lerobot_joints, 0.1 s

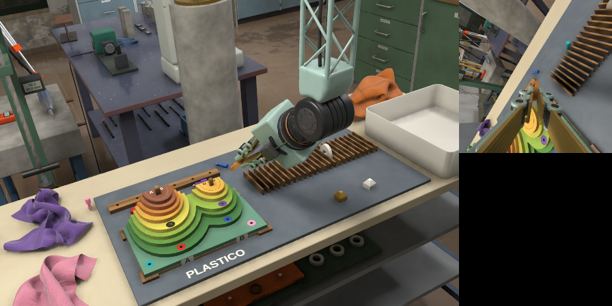R joints -36 52 127 49 -49 69, 770 290 134, 75 -17 -63, -66 -18 -73, 9. Torso joints 240. Camera 116 1029 751, 59 -62 -52, -75 -65 -9
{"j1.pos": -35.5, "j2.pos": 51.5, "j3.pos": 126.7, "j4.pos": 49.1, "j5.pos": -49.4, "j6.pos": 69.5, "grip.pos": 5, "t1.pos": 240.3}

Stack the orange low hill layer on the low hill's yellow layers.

{"j1.pos": -40.4, "j2.pos": 56.2, "j3.pos": 123.9, "j4.pos": 55.7, "j5.pos": -59.8, "j6.pos": 75.3, "grip.pos": 0, "t1.pos": 240.2}
